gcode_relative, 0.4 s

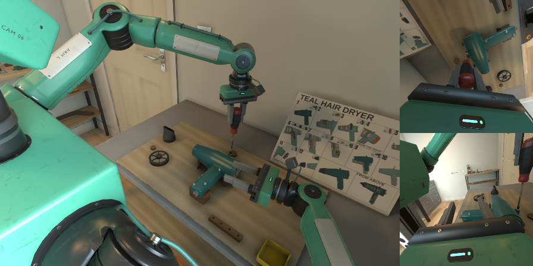R 471 -176 176, -17 99 0, 99 17 -1, 56. L 628 -78 242, 0 -1 -100, -82 58 0, 29. Base. Camera 39 -394 651, 64 51 -58, 63 -77 2

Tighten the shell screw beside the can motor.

T2 G91 G1 X-1.6 Y2.1 Z-0.7 A-0.3 B-0.2 C-43.4 S0.1
